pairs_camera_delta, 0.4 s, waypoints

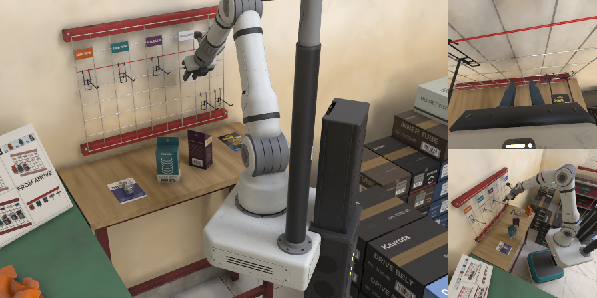R -126 -268 1984, -40 39 83, 85 -18 49, 28. Camera 1018, -1 -87 -48

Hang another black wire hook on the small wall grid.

position x=+73 y=+79 z=+98 rotation rx=+2.1 ry=+2.7 rz=-3.1
